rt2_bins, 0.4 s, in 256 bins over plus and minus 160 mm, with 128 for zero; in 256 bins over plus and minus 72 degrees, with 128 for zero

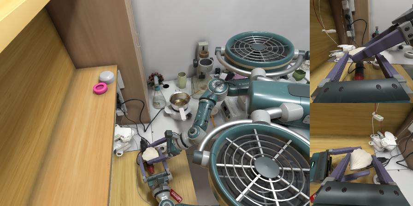R 487 119 115, 81 25 -53, 29 -96 0, 67. L 492 119 101, 56 -83 0, -83 -56 0, 80. Camera 250 494 852, 30 -64 -70, -94 -31 -12

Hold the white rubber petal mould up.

0 128 128 128 128 128 128 47 128 128 128 128 128 128 96
